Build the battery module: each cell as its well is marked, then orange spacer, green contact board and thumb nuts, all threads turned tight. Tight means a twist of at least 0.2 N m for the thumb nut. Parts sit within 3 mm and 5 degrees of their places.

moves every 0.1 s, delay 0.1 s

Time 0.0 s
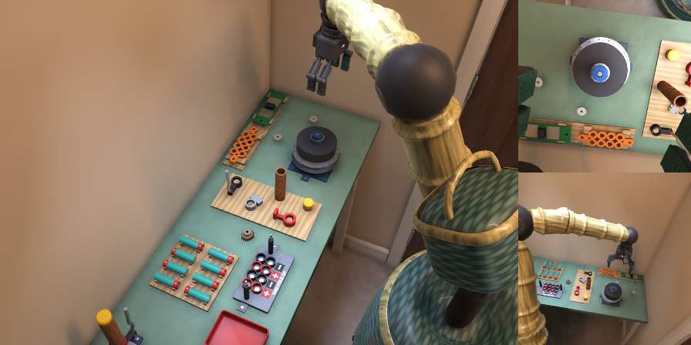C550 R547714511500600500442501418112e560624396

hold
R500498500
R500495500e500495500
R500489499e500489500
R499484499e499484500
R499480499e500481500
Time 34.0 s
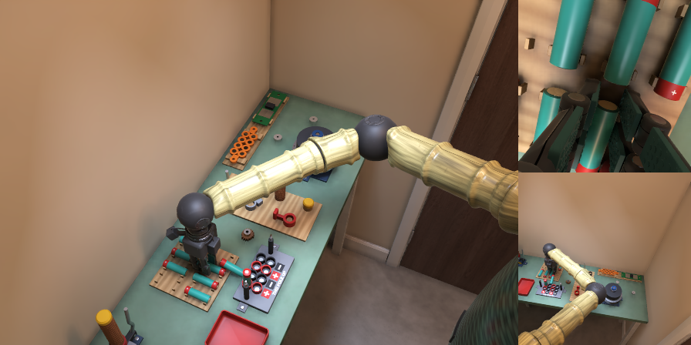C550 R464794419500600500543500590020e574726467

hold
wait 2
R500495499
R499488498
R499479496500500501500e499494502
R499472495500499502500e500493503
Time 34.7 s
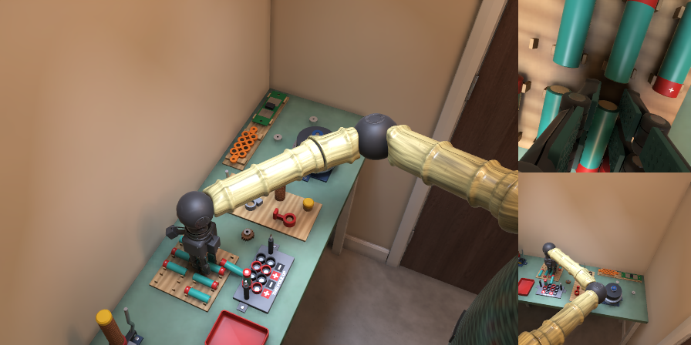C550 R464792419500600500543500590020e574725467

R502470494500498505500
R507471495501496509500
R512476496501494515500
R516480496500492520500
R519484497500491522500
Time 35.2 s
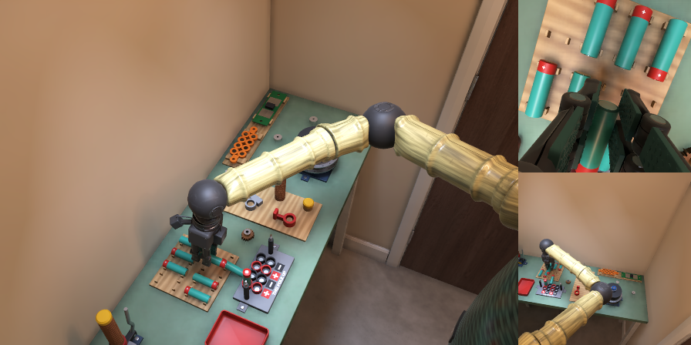C550 R467776416481598501535506593020e586721477

R520485497500490523500
R520485497500490524500e556513519
R520485497501490524500
R521486497501490524500
R521486497500490525500
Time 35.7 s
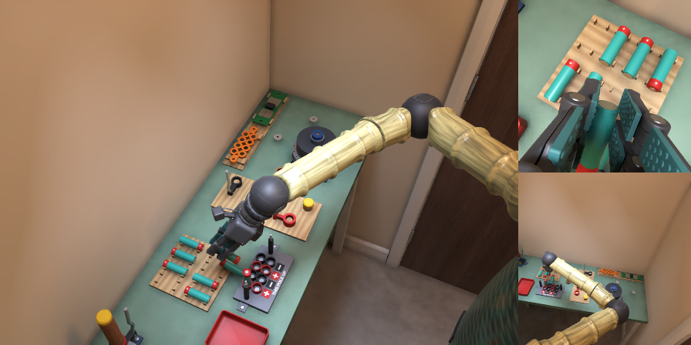C550 R477768415444583495514516598020e609725485

R520486496500490525500
R520487496501490525500
R519492497501490525500e554521497
R517498498501490524500e551525493
R514504499501491522500e541523491
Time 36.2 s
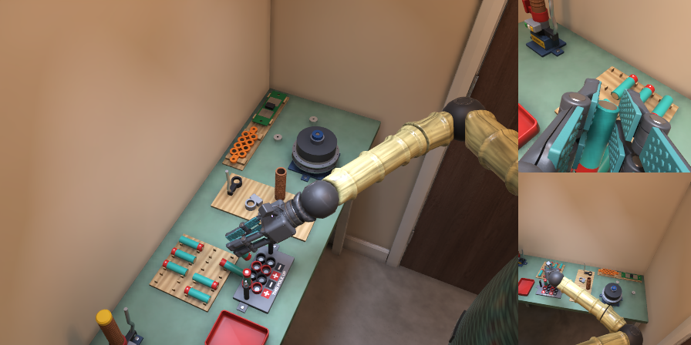C550 R489761413415549482488515598020e639732488

R511510498500492519500
R509513498500493517500
R508516499501494516500
R507518500501494516500
R506521500500495514500
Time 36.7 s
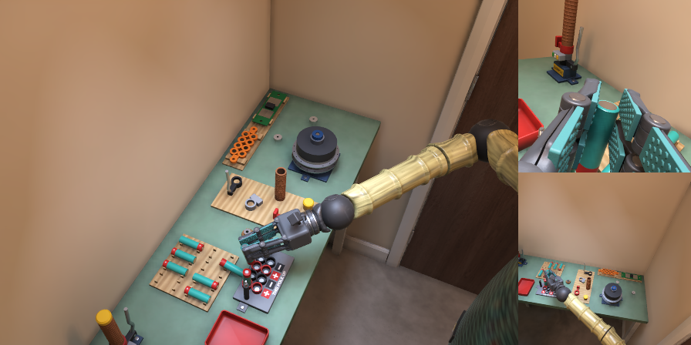C550 R495765412407518468469506595020e658747481

R505524499500496511500
R504523500500498508500
R502518500500499504500
R500512500
hold
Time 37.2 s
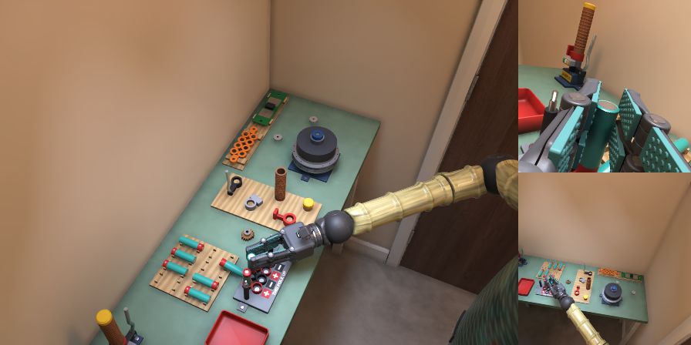C550 R498776412408500462462500592020e666765469

hold
R500500500500500500500
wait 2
R500500499
R500502499
R500504500500500501500
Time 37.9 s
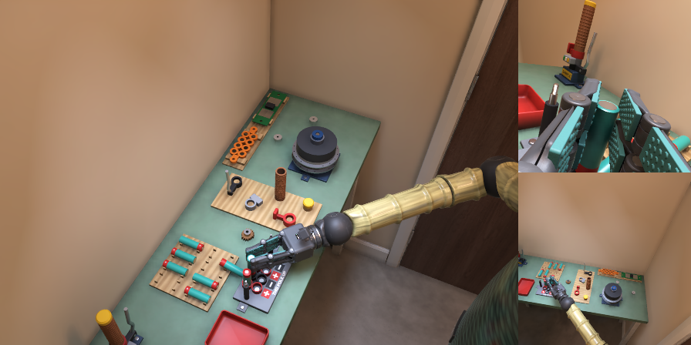C550 R498778412408500462462500592020e666766468

R500505500
R500505500
R500504500
R500504499
R500505499
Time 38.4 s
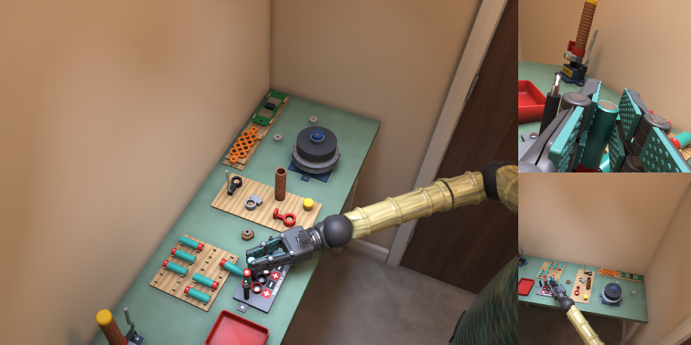C550 R498780412408500462462499592020e667768466

R500506500
R500505500
R500504499
R500504499
R499503500
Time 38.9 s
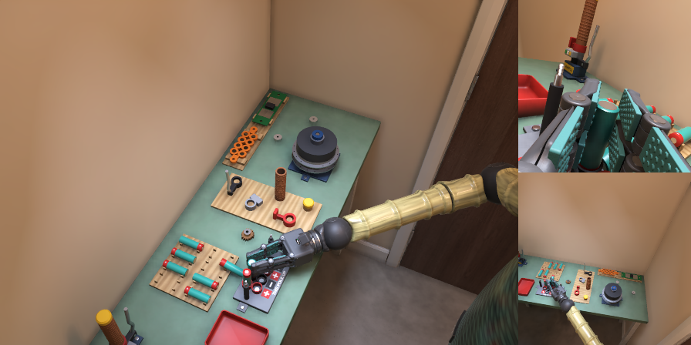C550 R498783411408500462462499592020e667770465

hold
hold
R500501500500500500510
R500499500500500500505
R501494500
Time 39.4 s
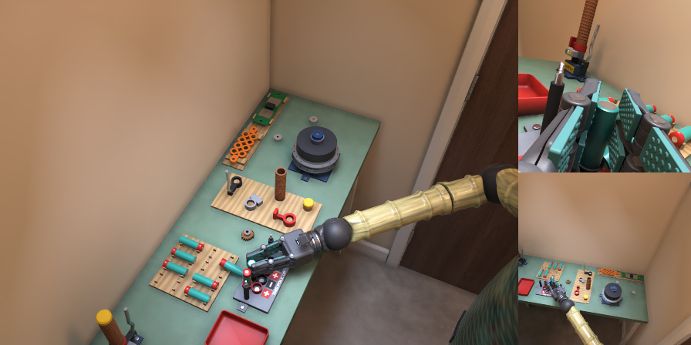C550 R498784411408500462462500592024e667770465

R502489500
R503483501500501499500
R504477502500502497500
R501477503500504492500
R496480503499506488506
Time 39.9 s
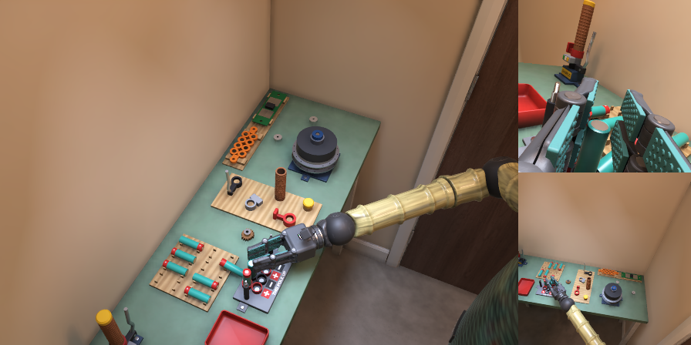C550 R500776412407501463463500593025e668765469

R490488503499509484500
R486495503500511480500e469470523
R485498503500512477500e463473520
R485499503499512476500e457476516
R485498503499512476500e453479512
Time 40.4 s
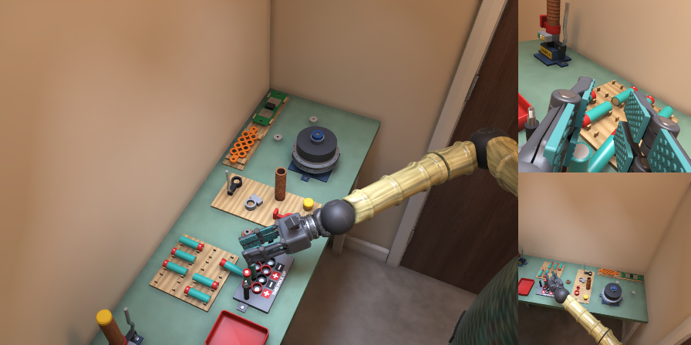C550 R493770414408536482485511598031e650747482

R485499503500512477500
R485499503500512477500
R485499503500512476500
R486501502500512476500
R487505502500513476500e443481496
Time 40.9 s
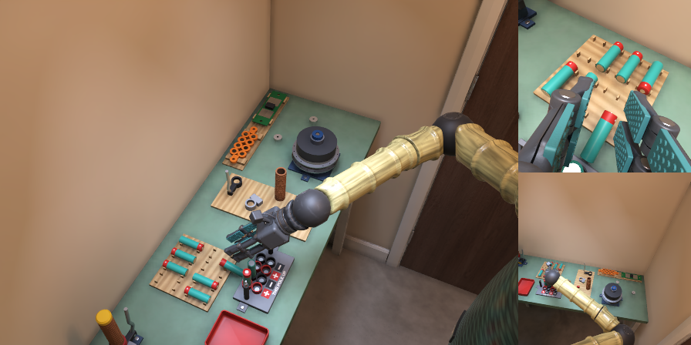C550 R486770416427569499511513599031e627739484

R489509502499513477500
R491512502499512478500
R494514501500510482500
R495515500500507486500
R497513501500505491500
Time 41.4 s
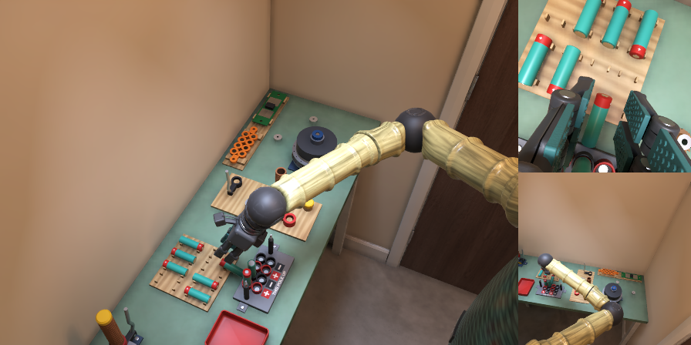C550 R481775417462592511536504593031e601733480

R499509501
R500505500500501499500
hold
hold
R499503499
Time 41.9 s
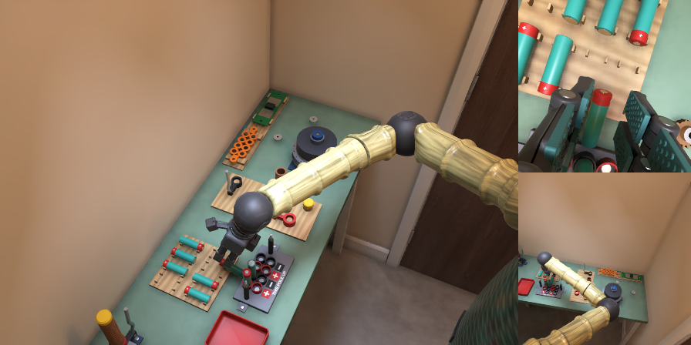C550 R480780417470595513540501592031e597733478

R498507500
R497511501e499507496
R496514500e499509496
R495517500500499500500e498508496
R496516501e499507496
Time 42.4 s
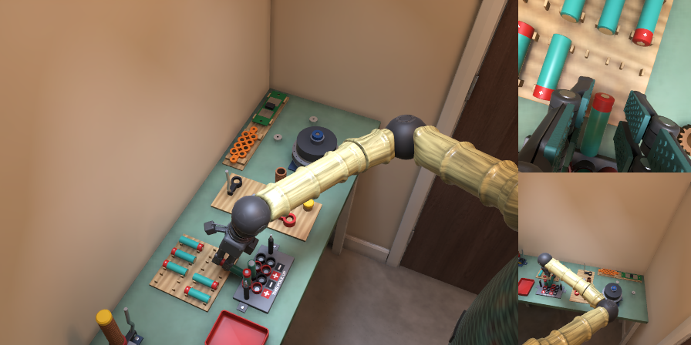C550 R478785417470595512540500592031e596737476

R497512501
R499509500
R500506500
R499503500
hold
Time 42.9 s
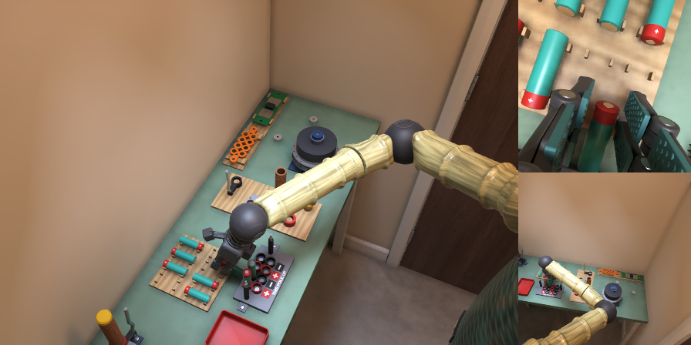C550 R478791418470595512539500592031e597738475

hold
R500499500501500500480
hold
R500500499
hold
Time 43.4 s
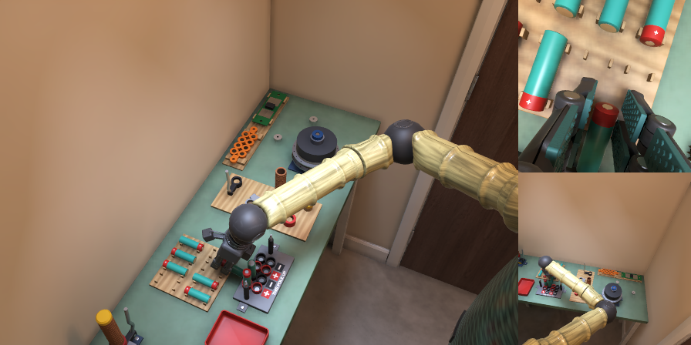C550 R477791418470595513539500592020e596738475

hold
hold
R500495499
R500489499
R500480500500499502500
R500472500500498504500
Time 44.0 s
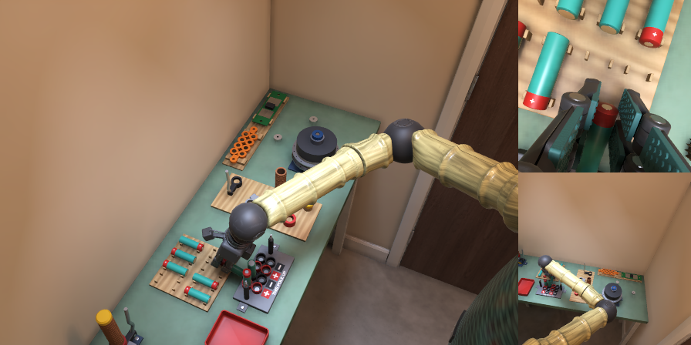C550 R477789418470595513539500592020e596737475

R500463500501497508500e510490509
R499459500501495513500e516492510
R500460499502492518500e525494512
R502462498503491522500e533497513
R508469494502490523500e539503511
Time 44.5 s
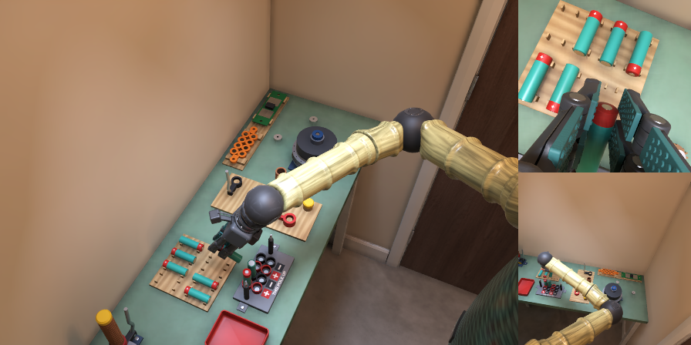C550 R477769418451586511531505595020e603732481

R514477490502490523500
R522487486503490524500
R528494481503490524500
R532499479502490524500e559528496
R532502479502490524500e560530492
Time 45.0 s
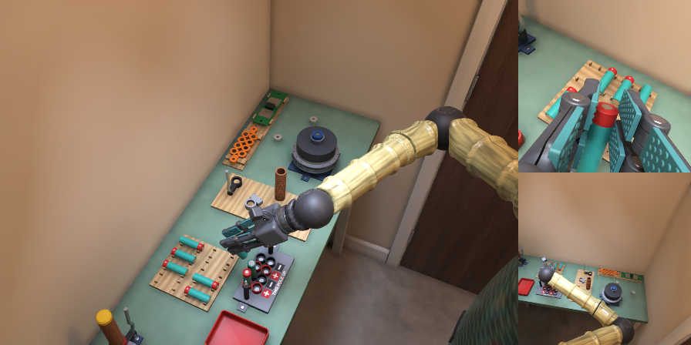C550 R486758412418557503509509599020e627737485

R528506481503490524500e554523491
R523511484503491523500e546519490
R515519489502492520500e537521487
R509524494501493516500e530526483
R505527496501493514500e526532478
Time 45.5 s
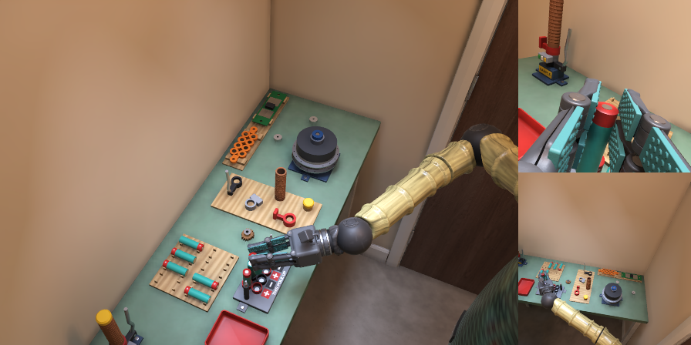C550 R500763403402515487488504599020e657752479

R503529497502495512500e522536474
R501529498501497508500e517533475
R501523499500498504500e511523482
R500514500
R500506500
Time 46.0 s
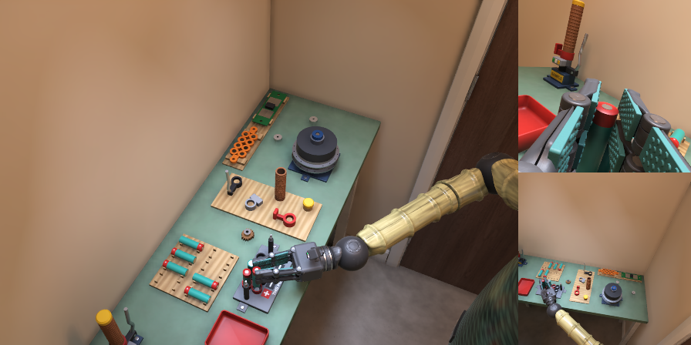C550 R502777402402500479479500598020e665766468

hold
hold
hold
hold
hold
R499501500501500499500
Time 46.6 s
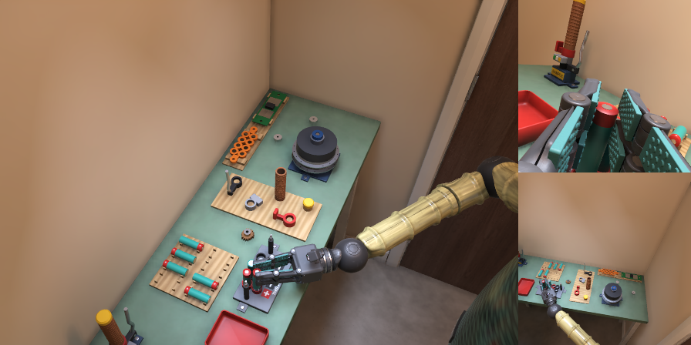C550 R502778402402500480480501598020e665766468

R499503500501500498500
R499505500500500498500
R499505500
R499504499500500499500
R500504499
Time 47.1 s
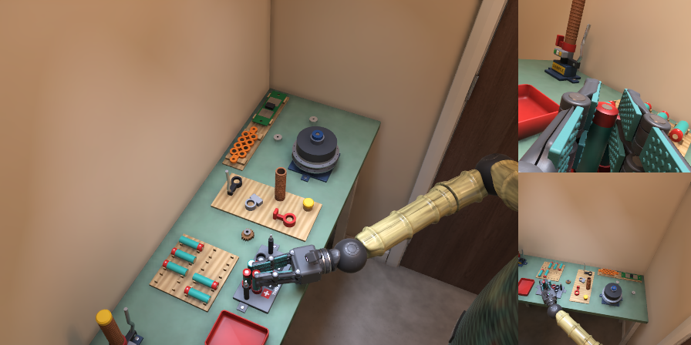C550 R502780402402503480480501598020e664765470

R499505500
R499506500
R500504500
R500504499
R500504500
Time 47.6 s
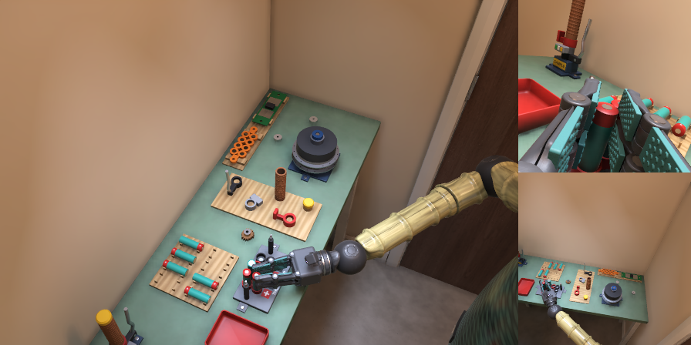C550 R502783402402503480480501598020e664767468

hold
R499502500
hold
hold
R499501500500500500510
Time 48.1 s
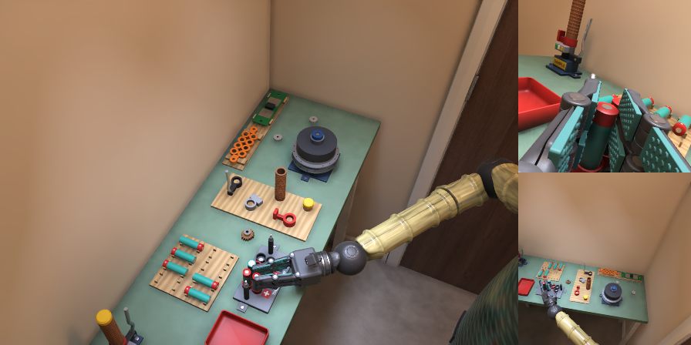C550 R502783402402503480480500598020e665767468

R500499500500500500505
R501494500
R503489500
R504481500500501498500
R504475501500502496500
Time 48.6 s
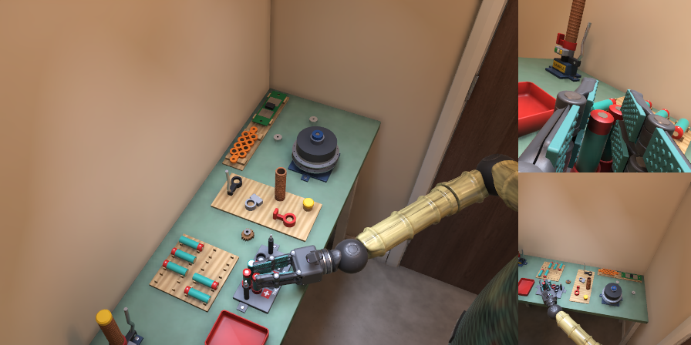C550 R502780402402503480480501598025e665765469

R500472502499502493500e485466524
R496474502499503489506e481468522
R490481502498505485500e472470520
R485489503497506482500e464474516
R481495503497506480500e458476513
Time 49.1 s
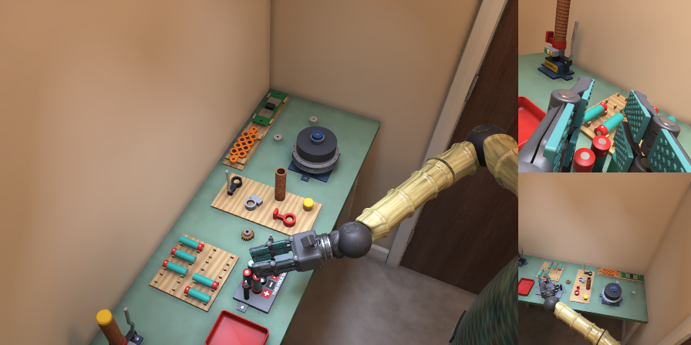C550 R500767403403522487488506599031e655749481

R477500503497506478500e450475511
R475504503497507477500
R473506503497508476500
R472506504497508475500
R472505504497508474500
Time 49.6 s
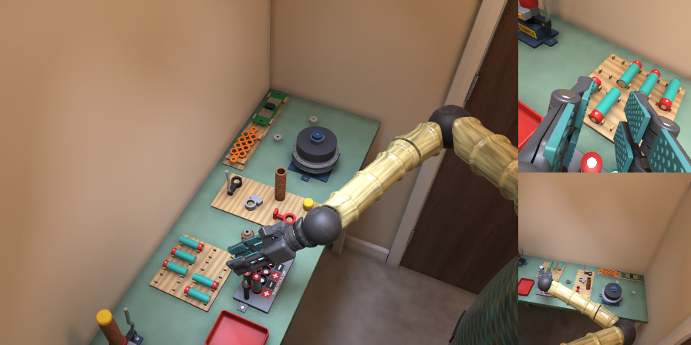C550 R487768406419559497506513599031e628735486

R472505504497508475500
R472506504496508475500e443481488
R472506504496508475500e443484483
R473506503497508475500e445486480
R474507503497508475500
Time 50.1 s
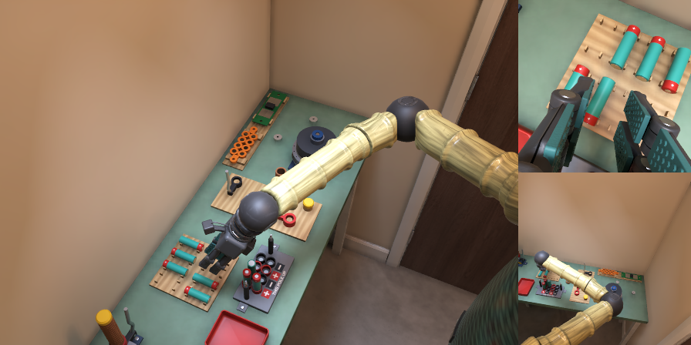C550 R471772408456590502527511596031e596723481

R477511503497508476500
R481515502497507478500
R486518501498506483500
R491518501499504488500
R496514501499503493500
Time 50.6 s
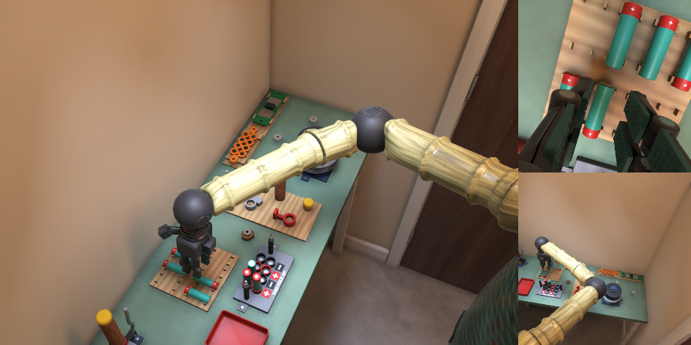C550 R460780409495600501542502591031e571719467

R498509501500502496500
hold
R500501499
hold
hold
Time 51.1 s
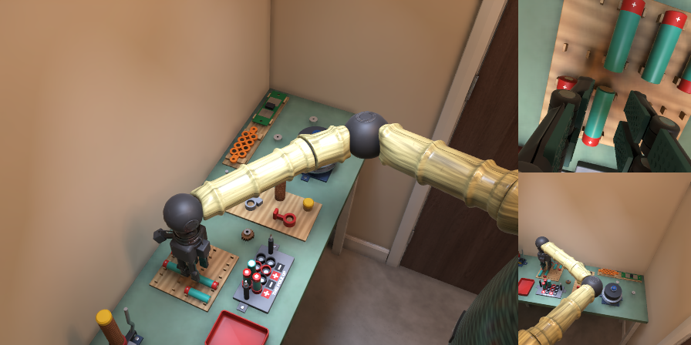C550 R459783409500600500544500590031e567720464

R500503501
R500507500
R500511499e502509498
R500514499
R501517499
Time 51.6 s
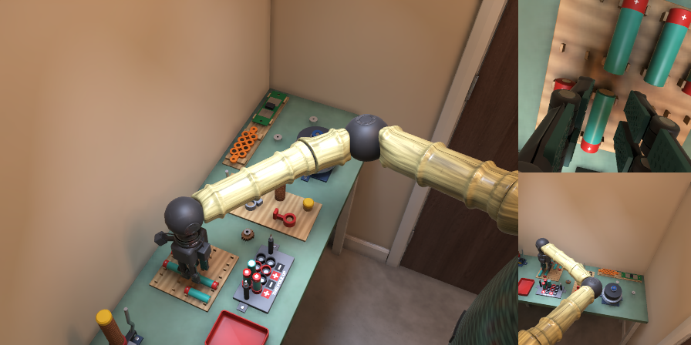C550 R459787409500600500544500590031e567722463

R500516499500499500500
R500513499
R500509500
R500505500
R500503500
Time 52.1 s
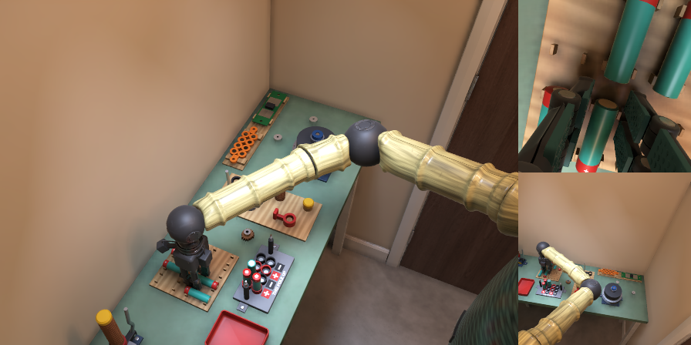C550 R460794409500600500543500590031e567725462

hold
R500500500500500501480
hold
hold
hold
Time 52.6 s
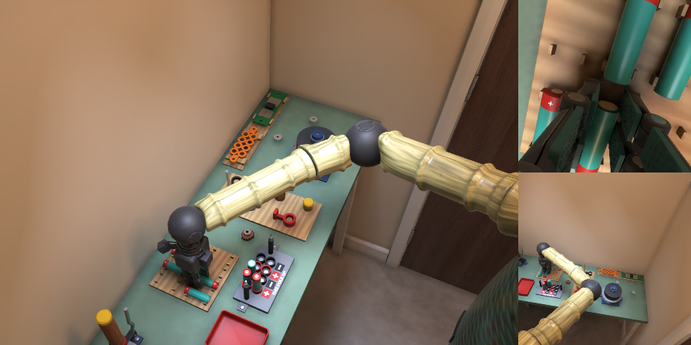C550 R460794409499600500543500590020e568726462

hold
hold
R500495499
R501489499
R502480500500500501500
R504473500500499503500e508492509
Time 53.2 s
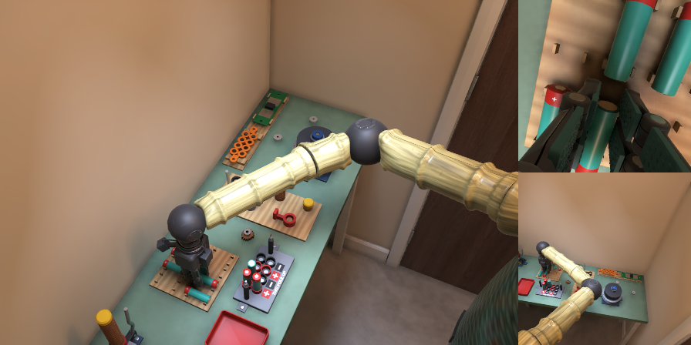C550 R460791409499600500543500590020e568725463

R509466500500497508500
R514463499501495513500
R519461500501493518500
R522462499501491521500e545494529
R524463499501491522500e549499527
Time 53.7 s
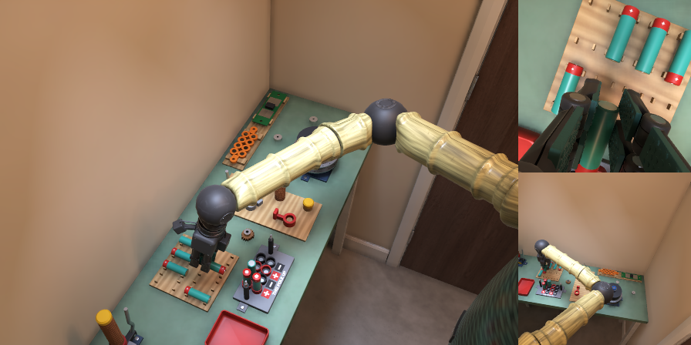C550 R467772410475597501533508594020e580719473

R525464499501491522500e550499524
R525463499501491523500e553500522
R524463499501491523500
R524465499501491523500
R524471499501491523500
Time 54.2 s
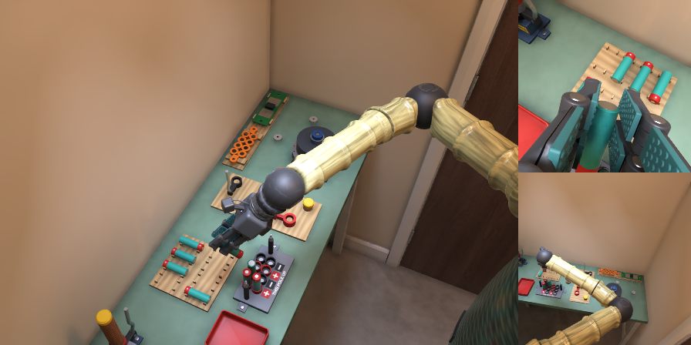C550 R482749409433574494509516598020e613718488

R523483499501491524500
R521496500501491523500
R518510500501492522500
R516521499501492520500
R514525499501493518500
